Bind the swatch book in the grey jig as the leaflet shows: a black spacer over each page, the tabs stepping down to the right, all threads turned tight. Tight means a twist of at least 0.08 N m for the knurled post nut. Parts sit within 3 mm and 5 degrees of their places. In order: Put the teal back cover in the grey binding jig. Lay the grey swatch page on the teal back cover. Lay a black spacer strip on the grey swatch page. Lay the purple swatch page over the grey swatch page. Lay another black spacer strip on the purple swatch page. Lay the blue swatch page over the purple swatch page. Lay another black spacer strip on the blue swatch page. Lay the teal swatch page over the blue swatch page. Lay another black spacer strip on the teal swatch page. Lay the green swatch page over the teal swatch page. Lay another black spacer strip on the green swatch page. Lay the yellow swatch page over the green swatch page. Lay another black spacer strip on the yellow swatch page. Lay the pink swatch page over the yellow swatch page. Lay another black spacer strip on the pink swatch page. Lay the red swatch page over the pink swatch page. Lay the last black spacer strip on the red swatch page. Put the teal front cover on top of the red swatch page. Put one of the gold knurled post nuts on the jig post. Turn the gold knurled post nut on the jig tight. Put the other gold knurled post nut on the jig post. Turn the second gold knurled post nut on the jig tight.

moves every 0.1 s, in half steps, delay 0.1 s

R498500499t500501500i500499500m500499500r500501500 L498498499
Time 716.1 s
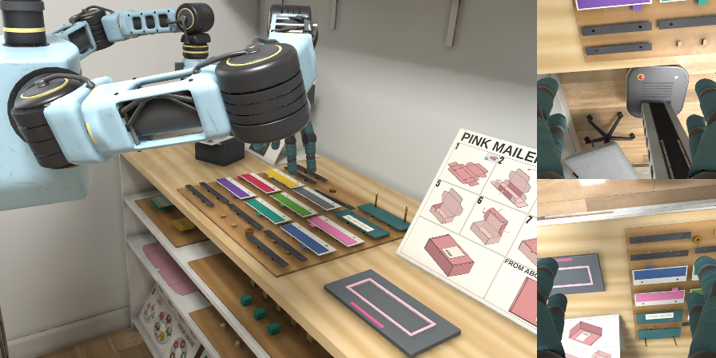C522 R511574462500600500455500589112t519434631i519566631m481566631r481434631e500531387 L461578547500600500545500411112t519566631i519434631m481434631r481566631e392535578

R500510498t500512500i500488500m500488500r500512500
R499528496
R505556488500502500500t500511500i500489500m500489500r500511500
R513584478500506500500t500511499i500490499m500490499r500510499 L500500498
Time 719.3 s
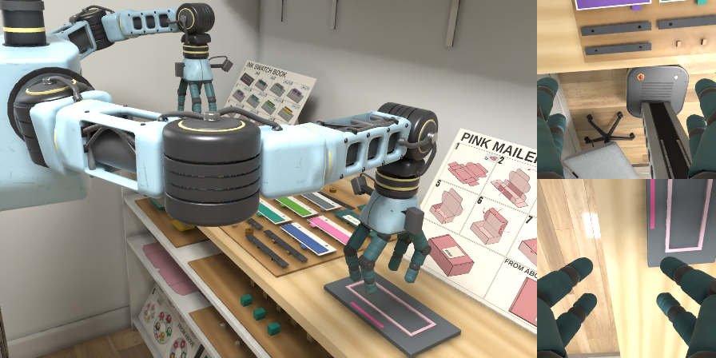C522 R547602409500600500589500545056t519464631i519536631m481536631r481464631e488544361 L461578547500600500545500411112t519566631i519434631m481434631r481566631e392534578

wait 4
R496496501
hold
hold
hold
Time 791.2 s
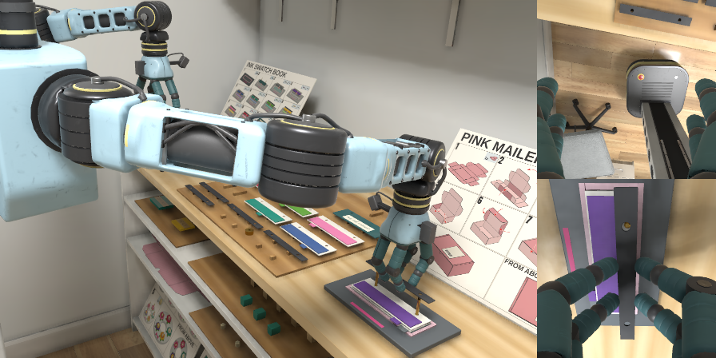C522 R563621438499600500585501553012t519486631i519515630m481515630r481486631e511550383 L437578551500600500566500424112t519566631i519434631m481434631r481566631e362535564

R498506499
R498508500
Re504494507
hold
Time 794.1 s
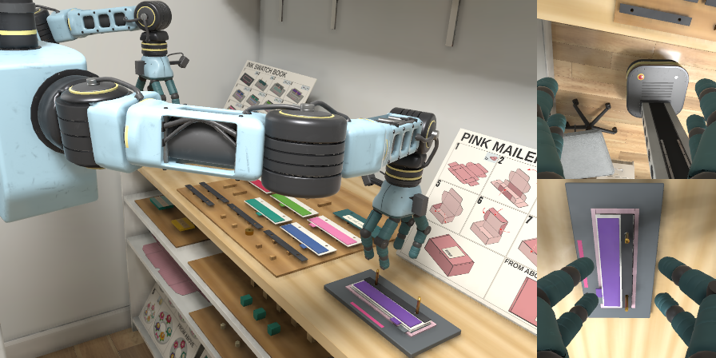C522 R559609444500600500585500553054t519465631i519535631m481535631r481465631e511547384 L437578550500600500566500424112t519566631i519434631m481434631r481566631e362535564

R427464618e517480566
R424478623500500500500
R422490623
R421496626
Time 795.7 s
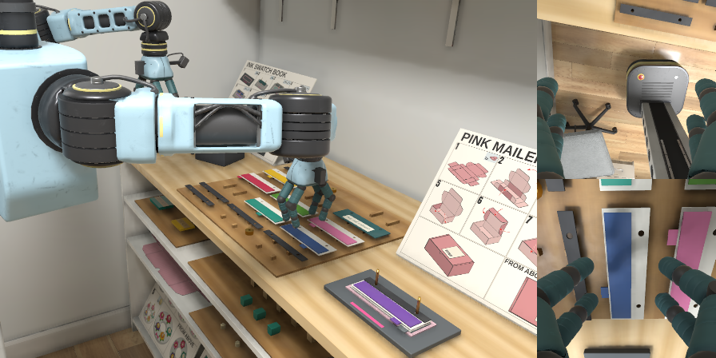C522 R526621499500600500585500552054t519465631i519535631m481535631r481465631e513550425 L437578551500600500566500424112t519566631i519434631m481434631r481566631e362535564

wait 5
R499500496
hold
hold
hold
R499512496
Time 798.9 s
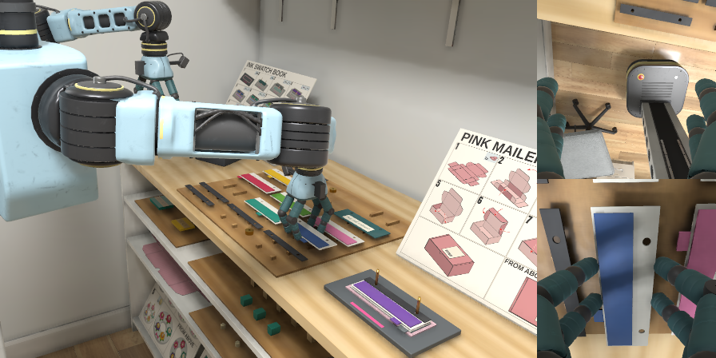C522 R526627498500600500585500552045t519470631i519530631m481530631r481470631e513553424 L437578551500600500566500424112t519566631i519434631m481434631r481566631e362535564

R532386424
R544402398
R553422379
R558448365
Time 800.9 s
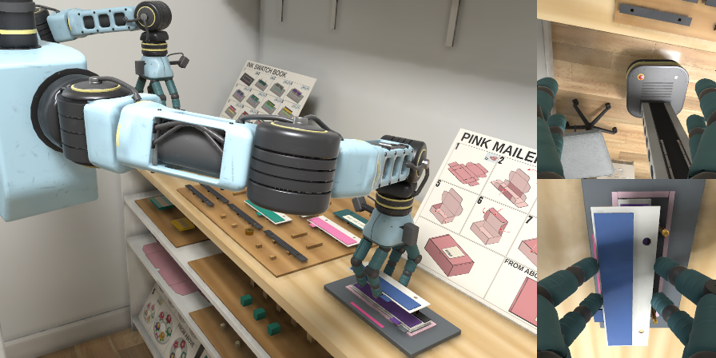C522 R555620435500600500585500552045t519470631i519530631m481530631r481470631e508549376 L437578551500600500566500424112t519566631i519434631m481434631r481566631e362535564

hold
hold
hold
R496498501
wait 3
R504498507
R509498512
R512498515
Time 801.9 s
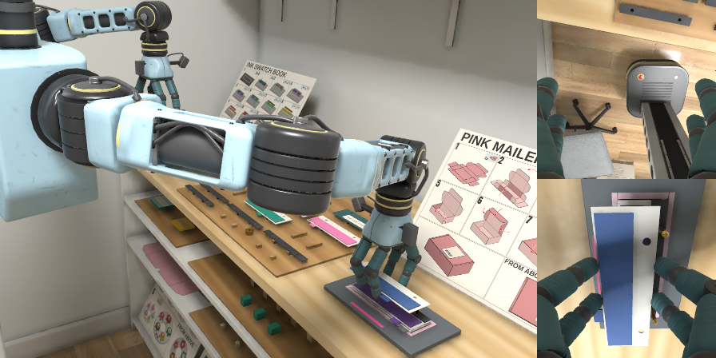C522 R555620435500600500585500552045t519470631i519530631m481530631r481470631e508549376 L437578551500600500566500424112t519566631i519434631m481434631r481566631e362535564

R514500515
R509500512
R506500507
hold
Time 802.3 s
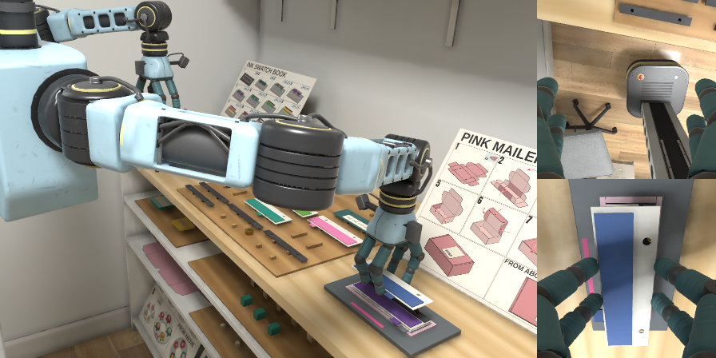C522 R557620438500600500585500552045t519470631i519530631m481530631r481470631e510549380 L437578551500600500566500424112t519566631i519434631m481434631r481566631e362535564

R500500500
R500502500
R498504500
R498506500
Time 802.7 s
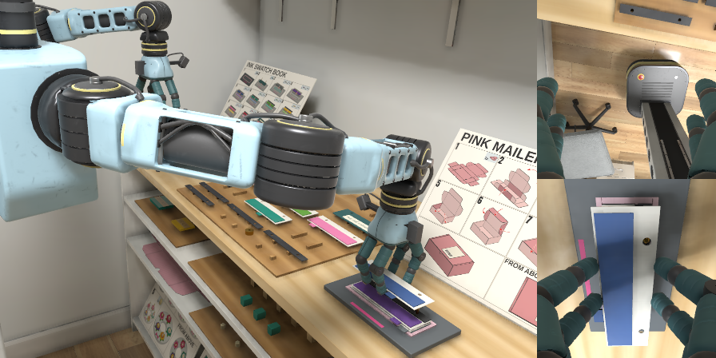C522 R558621438500600500585500552045t519470631i519530631m481530631r481470631e510549380 L437578551500600500566500424112t519566631i519434631m481434631r481566631e362535564

R498508499
hold
hold
hold
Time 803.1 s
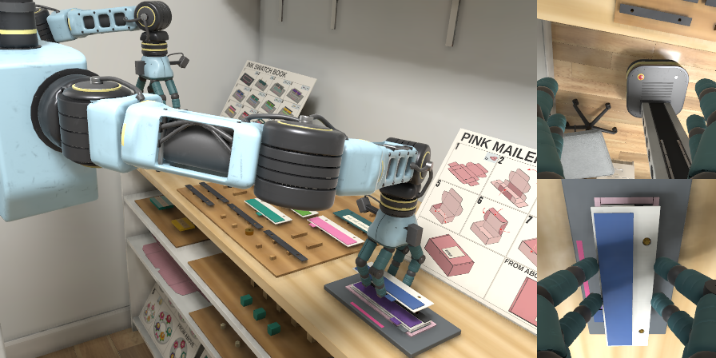C522 R558622438500600500585500552045t519470631i519530631m481530631r481470631e510549380 L437578551500600500566500424112t519566631i519434631m481434631r481566631e362535564

hold
R498506500
R498516499
R498526499
R498532499
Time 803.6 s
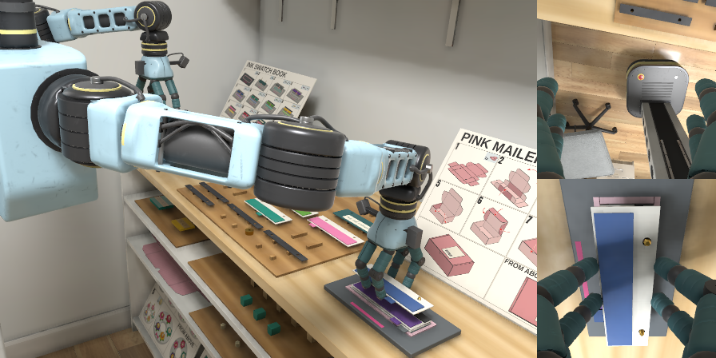C522 R558624438500600500585500552045t519470631i519530631m481530631r481470631e510550380 L437578551500600500566500424112t519566631i519434631m481434631r481566631e362535564

R498532500
R498528500
R498518499500502500500
R498510499
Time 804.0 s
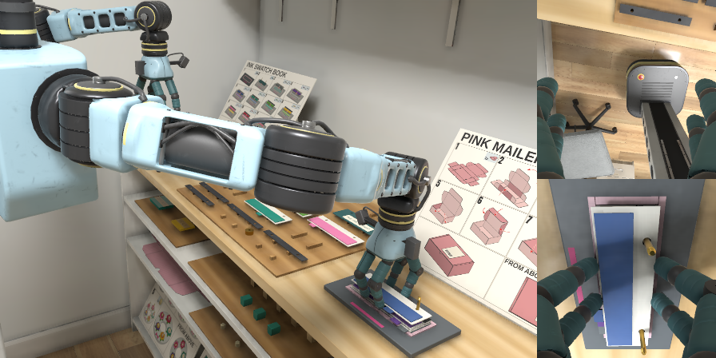C522 R558629438500600500585500552045t519470631i519530631m481530631r481470631e510551382 L437578551500600500566500424112t519566631i519434631m481434631r481566631e362535564

hold
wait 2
R498496500t500502500i500497500m500496499r500503500
Rt500501500i500499500m500499500r500501500
R498494500t500499500i500501500m500501500r500499500
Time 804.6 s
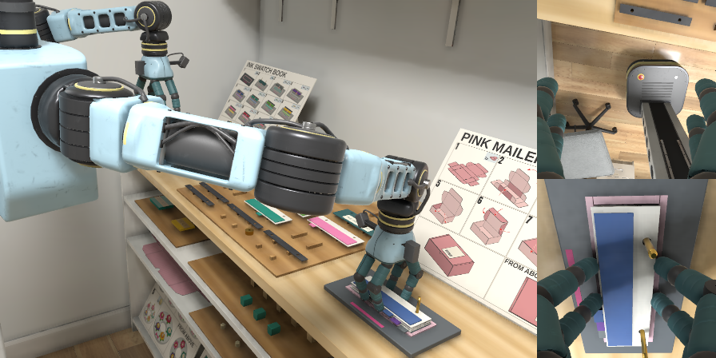C522 R558629438500600500586500552045t519469631i519530631m481530631r481470631e510551382 L437578551500600500566500424112t519566631i519434631m481434631r481566631e362535564

R498490499t500497500i500503500m500503500r500497500
R498474499t500496500i500504500m500504500r500496500
R496454501e501482498
R493422506t500498500m500503500
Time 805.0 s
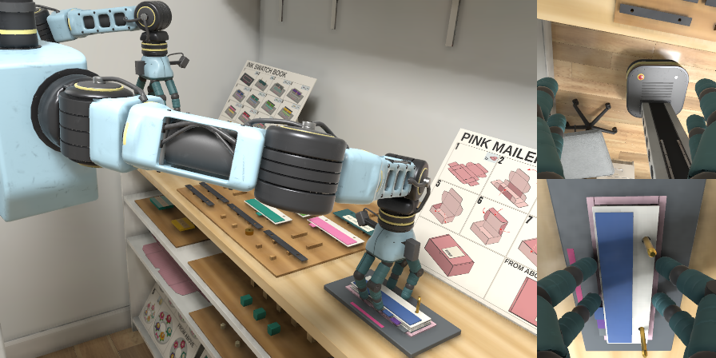C522 R558628438500600500586500552050t519467631i519533631m481533631r481467631e510551381 L437578551500600500566500424112t519566631i519434631m481434631r481566631e362535564

R485396514
R464388538t500499500r500499500
R442394564
R422418588i500501500
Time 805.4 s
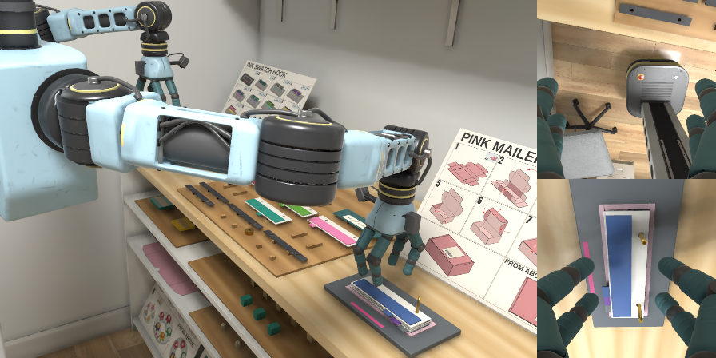C522 R556615440500600500586500552053t519465631i519535631m481535631r481465631e510547380 L437578551500600500566500424112t519566631i519434631m481434631r481566631e362535564

R409440604
R401464612e520480561
R396480616
R396492618500498500500
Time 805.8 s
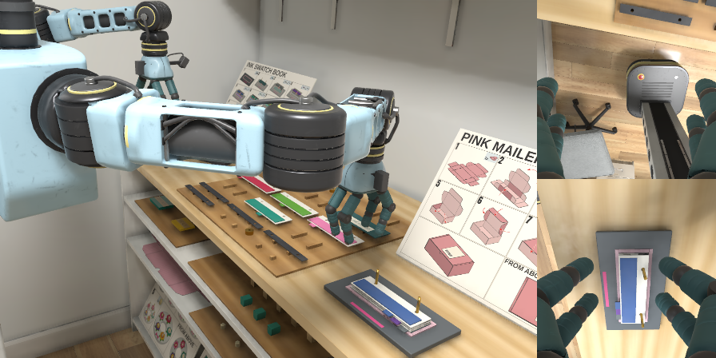C522 R544604455500600500586500552054t519465631i519535631m481535631r481465631e512544385 L437578551500600500566500424112t519566631i519434631m481434631r481566631e362535564

R396502618
R396514618
R399528615
R409550602e505510598
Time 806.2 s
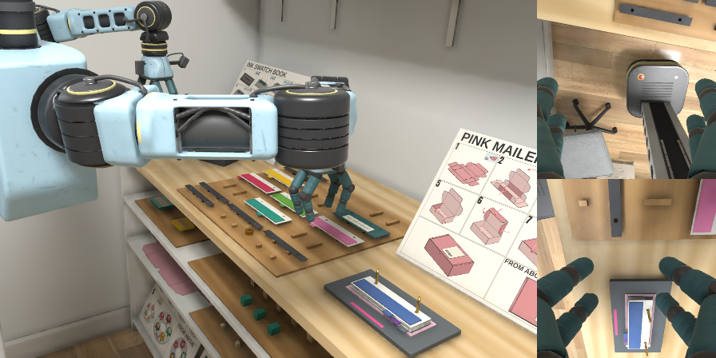C522 R528604473501600499585500552055t519465631i519535631m481535631r481465631e515543398 L437578551500600500566500424112t519566631i519434631m481434631r481566631e362535564

R421568586
R445574560
R469566533
R487546512
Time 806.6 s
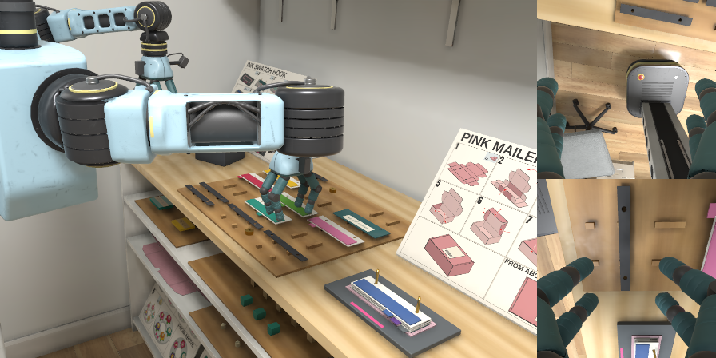C522 R515612488500600499585500552055t519465631i519535631m481535631r481465631e515545413 L437578551500600500566500424112t519566631i519434631m481434631r481566631e362535564

hold
hold
hold
hold
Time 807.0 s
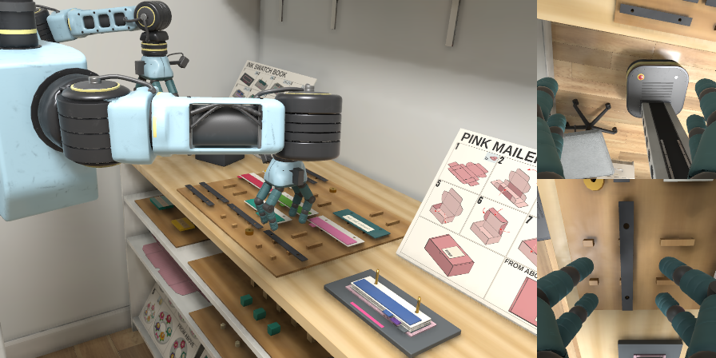C522 R514618490500600500585500552055t519465631i519535631m481535631r481465631e515548415 L437578551500600500566500424112t519566631i519434631m481434631r481566631e362535564

hold
hold
hold
R501500498
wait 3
R499508496t500506500i500494500m500494500r500506500
R499516494t500512500i500488500m500488500r500512500
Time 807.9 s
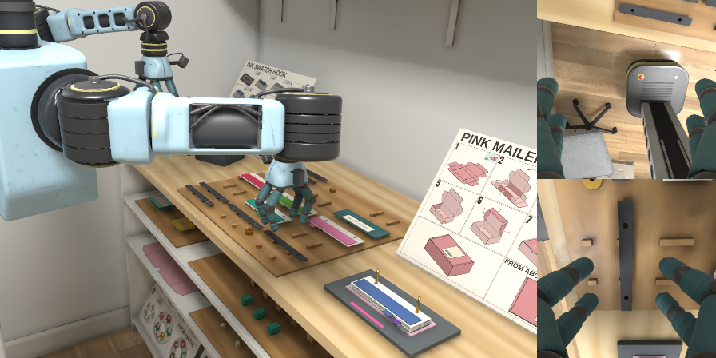C522 R514618490500600500585500552054t519465631i519535631m481535631r481465631e515548415 L437578551500600500566500424112t519566631i519434631m481434631r481566631e362535564

R500524494t500512500i500488500m500488500r500512500
R500528494t500505500i500495500m500495500r500504500
R500530494t500507498i500489497m500489497r500511497
R500530494t500503500i500496500m500496500r500504500
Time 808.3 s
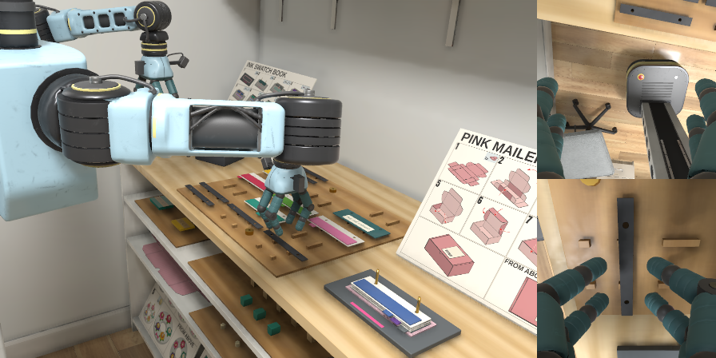C522 R514621489500600500585500552033t519476631i519525631m481525631r481475631e515549414 L437578551500600500566500424112t519566631i519434631m481434631r481566631e362535564

R500528494t500508498i500489497m500488497r500512497
R500528494t500500501i500500501m500500501r500500501
R499530496t500506498i500491497m500490497r500510497
R499530496t500498501i500503501m500504501r500496501
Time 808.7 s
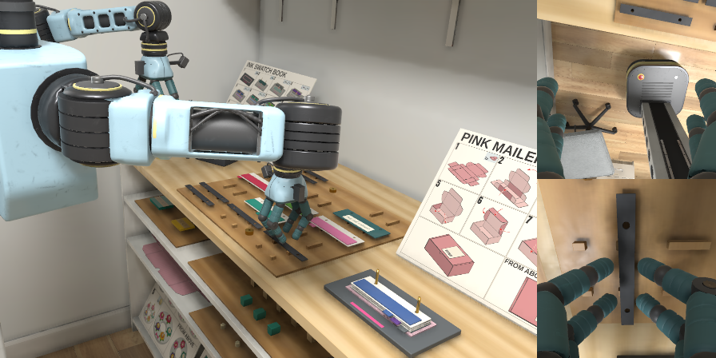C522 R515627488500600500585500552020t519481630i519518630m481517630r481483630e515551414 L437578551500600500566500424112t519566631i519434631m481434631r481566631e362535564

R499528496t500498501i500503502m500504501r500496501
R499524496
R500516498i500503501
hold
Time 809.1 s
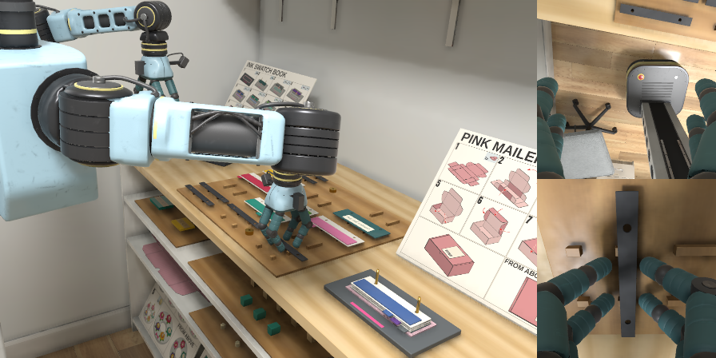C522 R515631488500600500585500552023t519480631i519520631m481520631r481480631e515553415 L437578551500600500566500424112t519566631i519434631m481434631r481566631e362535564

Ri500501500
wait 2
Rt500505500i500495500m500496500r500504500
hold
Rt500505500m500496500r500504500
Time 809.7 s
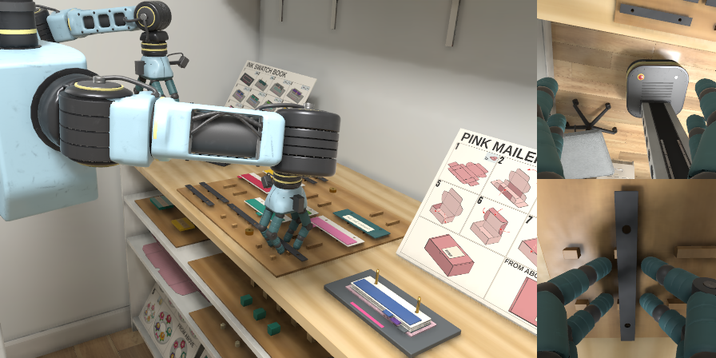C522 R515632488500600500585500552023t519481631i519520631m481520631r481480631e515554415 L437578551500600500566500424112t519566631i519434631m481434631r481566631e362535564

Rt500501500i500499500m500499500r500501500
Rt500503499i500495499m500495499r500505499
Rt500504499
hold
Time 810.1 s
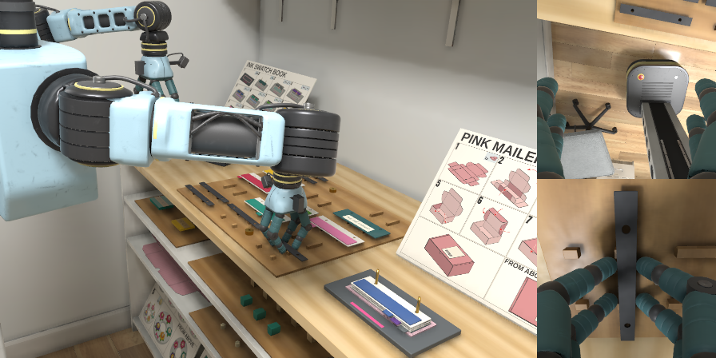C522 R515632488500600500585500552015t519485631i519516631m481516631r481484631e515554415 L437578551500600500566500424112t519566631i519434631m481434631r481566631e362535564

hold
R500490498i500496498
R500472498
R502442493
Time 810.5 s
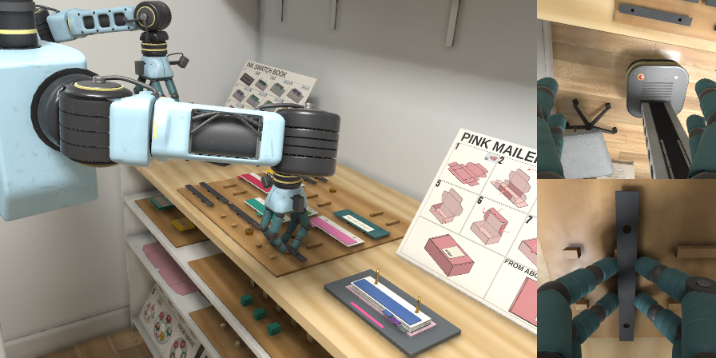C522 R515632488500600500585500552013t519486631i519515631m481515630r481485630e515554415 L437578551500600500566500424112t519566631i519434631m481434631r481566631e362535564

R511410485e505458478
R525390469
R541382450
R558392429
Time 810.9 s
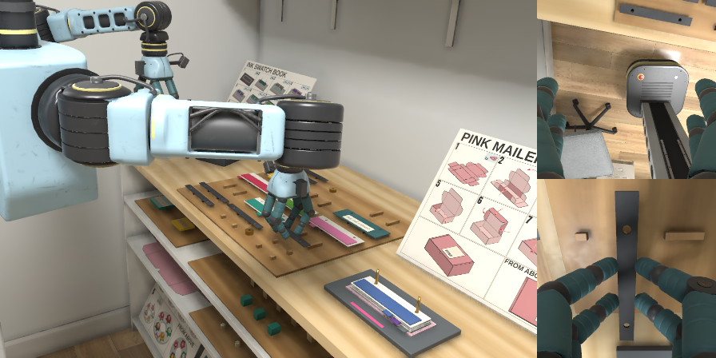C522 R516621486500600500585500552013t519486631i519515630m481515630r481485630e515549411 L437578551500600500566500424112t519566631i519434631m481434631r481566631e362535564

R575408413
R588434399
R593458389
R598478384e483494418
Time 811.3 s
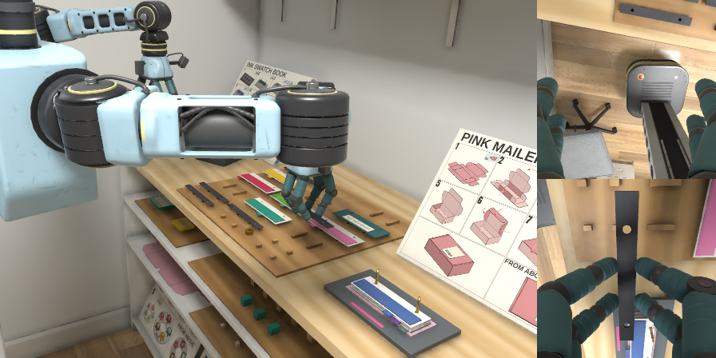C522 R526606475500600501585499552013t519486631i519515630m481515630r481485630e515544399 L437578551500600500566500424112t519566631i519434631m481434631r481566631e362535564

R600492381
R600504381
R600518383
R595536389
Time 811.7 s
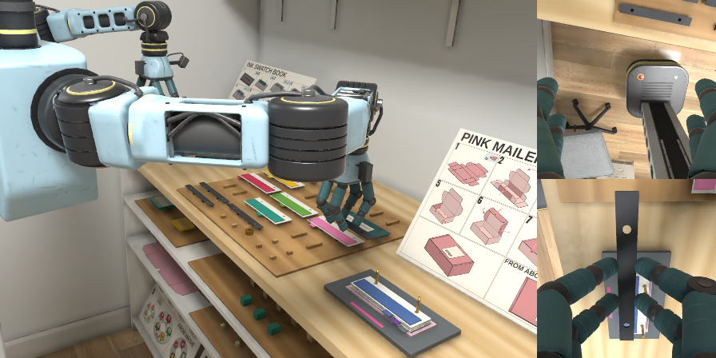C522 R542603457500600500585500552013t519486631i519515630m481515630r481485630e512544386 L437578551500600500566500424112t519566631i519434631m481434631r481566631e362535564

R587556397
R568570418
R544572445
R523562469
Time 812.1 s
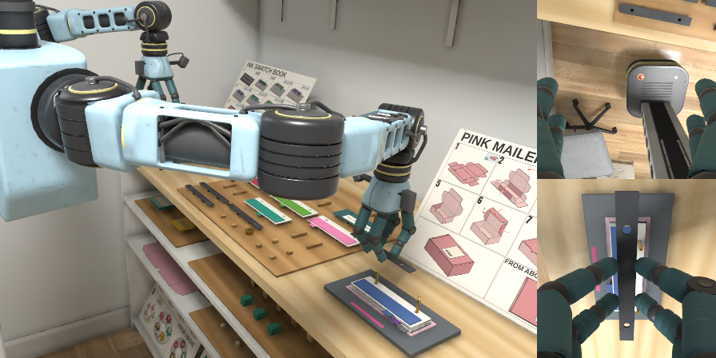C522 R556611441500600500585500552013t519486631i519515630m481515630r481485630e510546380 L437578551500600500566500424112t519566631i519434631m481434631r481566631e362535564

R509548485
R500530494
R498516499
hold
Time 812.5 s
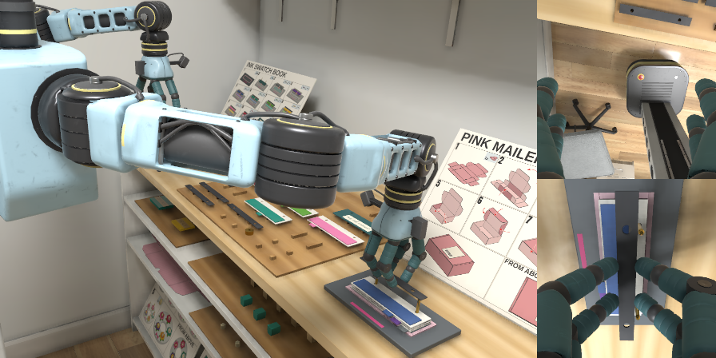C522 R559619438500600500585500552013t519486631i519515630m481515630r481485630e510549380 L437578551500600500566500424112t519566631i519434631m481434631r481566631e362535564

hold
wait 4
R496498501
hold
hold
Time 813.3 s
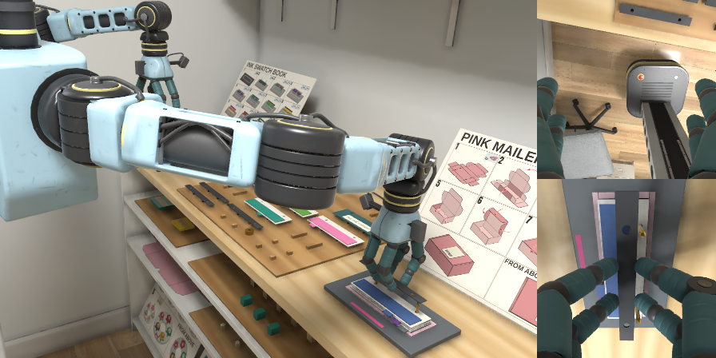C522 R559620438500600500585500552013t519486631i519515630m481515630r481485630e510549380 L437578551500600500566500424112t519566631i519434631m481434631r481566631e362535564

hold
R506498500
R513500501
R517500502
R517500502
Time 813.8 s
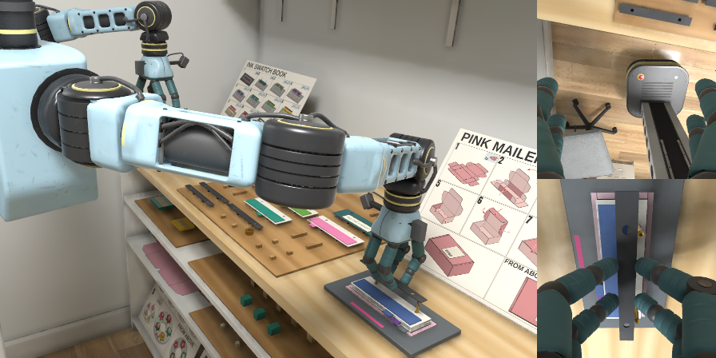C522 R559620438500600500585500552013t519486631i519515630m481515630r481485630e510549381 L437578551500600500566500424112t519566631i519434631m481434631r481566631e362535564

R513500501
R506502500500498500500
R502502500
R500502500
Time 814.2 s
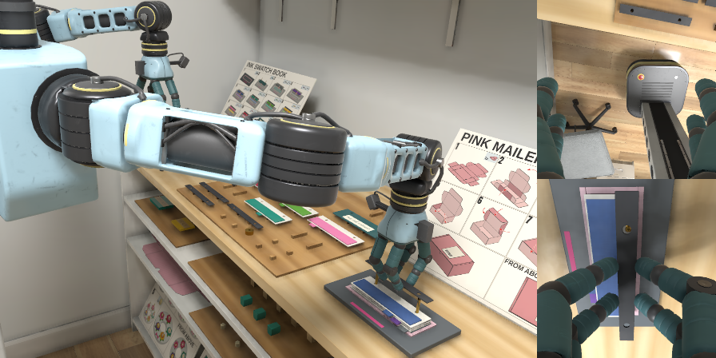C522 R562620438500600500585500553013t519486631i519515630m481515630r481485630e511549383 L437578551500600500566500424112t519566631i519434631m481434631r481566631e362535564

R498504500
R498504500
R498506499
R498506499e503494505
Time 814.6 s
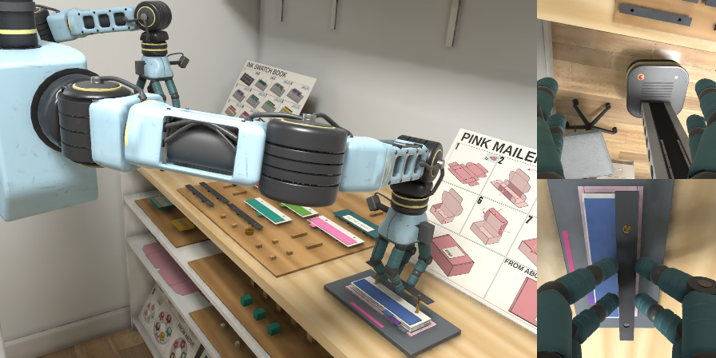C522 R562621438500600500585500553013t519486631i519515630m481515630r481485630e511550383 L437578551500600500566500424112t519566631i519434631m481434631r481566631e362535564

hold
hold
hold
hold
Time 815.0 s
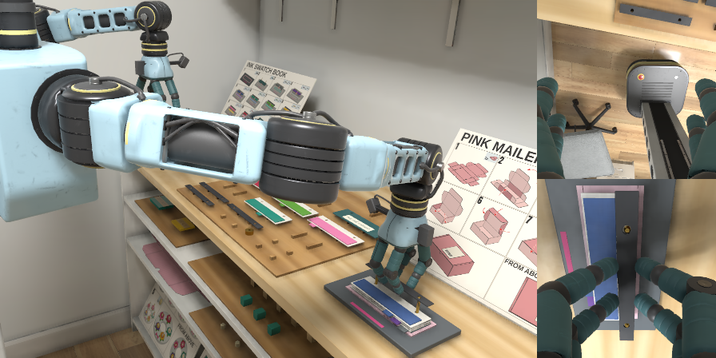C522 R562622438500600500585500553013t519486631i519515630m481515630r481485630e511549384 L437578551500600500566500424112t519566631i519434631m481434631r481566631e362535564

hold
R498508500
R498516499
R498524499
R500524498
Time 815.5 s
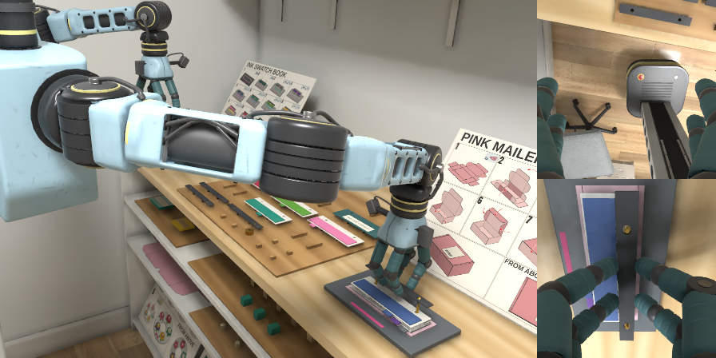C522 R562623438500600500585500553013t519486631i519515630m481515630r481485630e511549384 L437578551500600500566500424112t519566631i519434631m481434631r481566631e362535564

R498518499
hold
R498502500
hold
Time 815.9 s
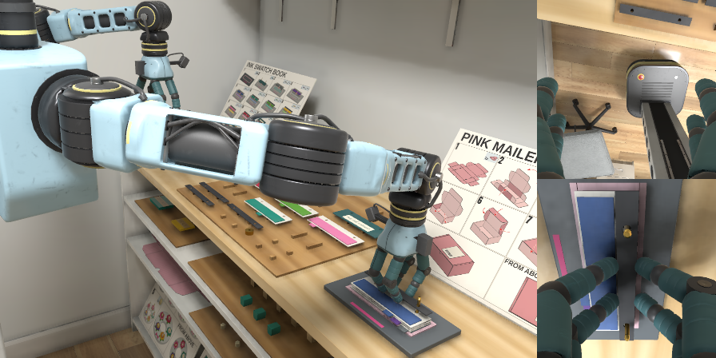C522 R562626438500600500585500553013t519486631i519515630m481515630r481485630e512550384 L437578551500600500566500424112t519566631i519434631m481434631r481566631e362535564

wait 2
Rt500502499i500498500
R498496499t500501500i500499500m500499500r500501500
R498494499t500499500i500501500m500501500r500499500
R498490499t500496500i500503500m500503500r500497500
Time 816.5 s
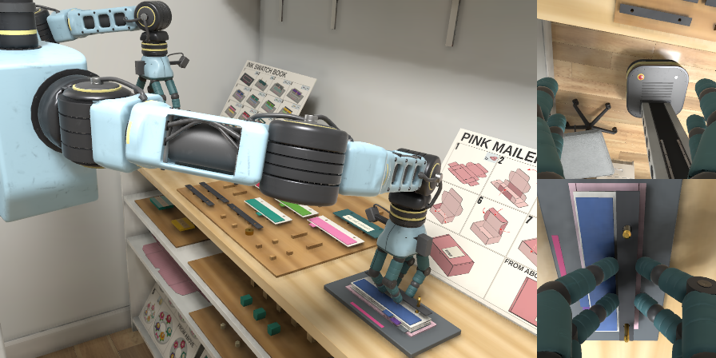C522 R562627438500600500585500553013t519486631i519516631m481515631r481485631e512550384 L437578551500600500566500424112t519566631i519434631m481434631r481566631e362535564

R498476500t500494500i500505500m500505500r500495500
R496458501500502500500t500483500i500516500m500517500r500483500
R491428506500506500500t500482500i500517500m500518500r500482500
R483404515500510500500i500514500
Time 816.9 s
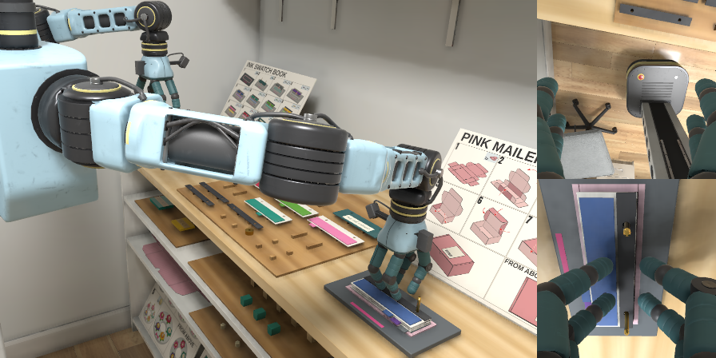C522 R562624438500600500585500553027t519478631i519521631m481521631r481479631e511549384 L437578551500600500566500424112t519566631i519434631m481434631r481566631e362535564

R464394536500520500500
R445400558500528500500
R424424582500536500500
R411450595500538500500e511478534
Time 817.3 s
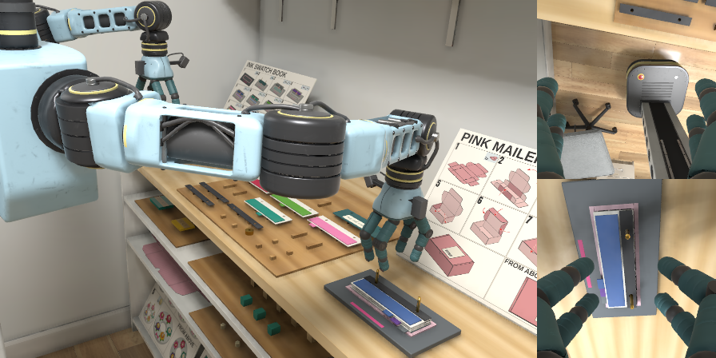C522 R558609443500600500589500546053t519465631i519534631m481535631r481465631e511546382 L437578550500600500566500424112t519566631i519434631m481434631r481566631e362535564

R406474599500538500500
R411488595500534502500
R425496579500526502500
R443498560500518502500
